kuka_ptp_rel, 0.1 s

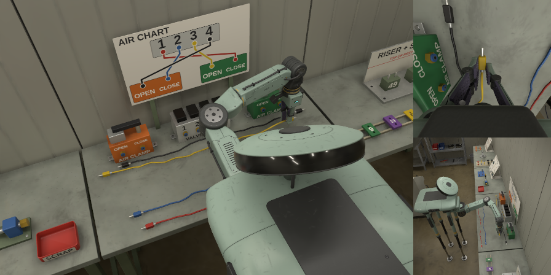R joints -11 106 87 89 -106 -93 10, 670 -318 906, 0 0 -100, -100 0 0, 14. Torso joints 600. Base. Camera -269 303 1996, 65 -19 -73, -36 -93 -7

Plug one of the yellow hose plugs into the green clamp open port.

PTP_REL {A1 -0.64, A2 0.69, A3 -0.38, A4 0.18, A5 -0.70, A6 -0.27, A7 -5.81}
GRIP(0.3)
